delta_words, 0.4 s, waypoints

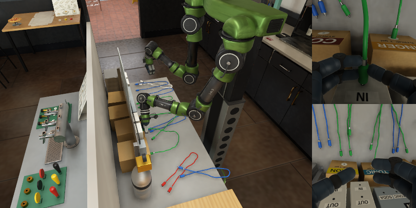R -66 878 1358, 5 98 -17, 44 -17 -88, 23, tips 0 -21 130, 12 19 131, -12 20 131. L -97 1039 906, -9 100 -2, 22 0 -98, 7, tips 0 13 127, 12 -11 130, -12 -13 130. Base. Camera 1229, -1 66 75, 100 2 0

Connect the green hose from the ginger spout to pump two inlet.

R right 1 open 1t500499500i500500500 L left 18 up 2 near 4 tipaway 0 close 7t500484489i500512493m500515492 B500500500
